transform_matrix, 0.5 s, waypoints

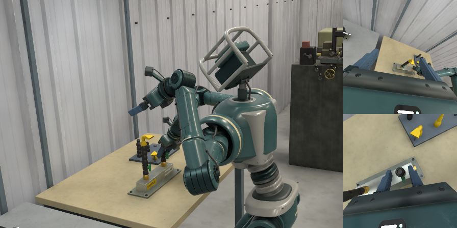R 413 -25 110, 56 -13 -82, -22 -98 0, 44. L 260 338 447, 87 -21 -46, -8 -96 28, 110. Base. Camera -496 1464 790, 48 -83 -27, -87 -48 -5
right matrix: 0.798 -0.221 0.561 0.413 -0.183 -0.975 -0.125 -0.025 0.575 -0.003 -0.818 0.110; gripper: 0.044
left matrix: 0.494 -0.081 0.866 0.260 0.204 -0.957 -0.206 0.338 0.845 0.278 -0.456 0.447; gripper: 0.110
base: 0.000 0.000 0.000

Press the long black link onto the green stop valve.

right matrix: 0.811 0.065 0.582 0.514 0.056 -0.998 0.033 -0.055 0.583 0.006 -0.812 0.141
